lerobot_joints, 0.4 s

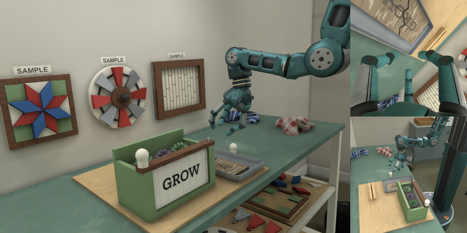R joints 3 9 92 3 -111 -10, 489 8 129, 50 13 -85, 85 8 51, 50, tips 0 -33 152, 29 17 152, -29 17 152. Torso joints 840. Base. Camera -13 751 361, 68 -70 -21, -72 -69 -7
{"j1.pos": 2.7, "j2.pos": 9.5, "j3.pos": 92.0, "j4.pos": 2.6, "j5.pos": -111.1, "j6.pos": -10.4, "grip.pos": 34, "thumb_x.pos": 0.0, "thumb_y.pos": -33.2, "thumb_z.pos": 152.3, "index_x.pos": 28.7, "index_y.pos": 16.6, "index_z.pos": 152.1, "middle_x.pos": -29.2, "middle_y.pos": 16.8, "middle_z.pos": 152.3, "t1.pos": 840.5, "forward.pos": 0.0, "left.pos": 0.0, "turn_left.pos": 0.0}

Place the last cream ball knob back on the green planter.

{"j1.pos": 11.0, "j2.pos": 21.7, "j3.pos": 66.6, "j4.pos": -16.3, "j5.pos": -101.2, "j6.pos": -54.2, "grip.pos": 34, "thumb_x.pos": 0.0, "thumb_y.pos": -34.0, "thumb_z.pos": 152.4, "index_x.pos": 28.7, "index_y.pos": 16.8, "index_z.pos": 152.1, "middle_x.pos": -29.4, "middle_y.pos": 16.6, "middle_z.pos": 152.3, "t1.pos": 840.5, "forward.pos": 0.0, "left.pos": 0.0, "turn_left.pos": 0.0}
